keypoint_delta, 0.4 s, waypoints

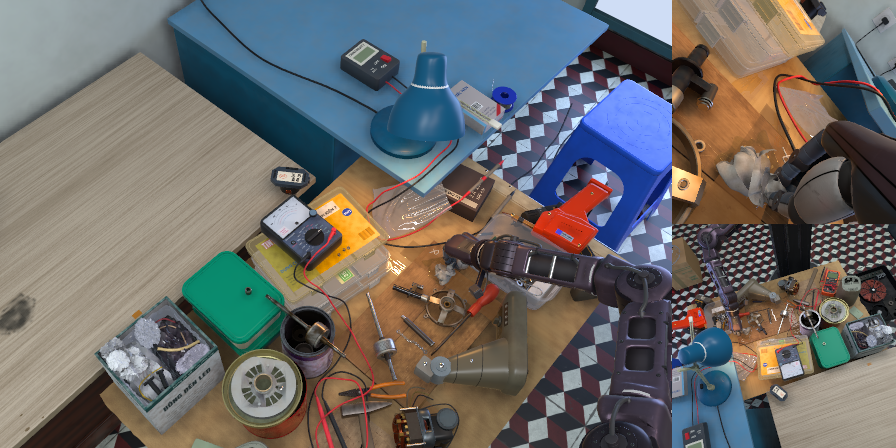R 300 1222 704, 6 99 14, -70 -5 71, 0, tips 11 37 103, 18 44 106, 4 46 105, -10 39 102, -24 41 92. Camera 1244, 3 84 55, 100 -4 0

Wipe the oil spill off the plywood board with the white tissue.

R496500493504500496498499502t503508497i499493497m500497499r500500500l500500500
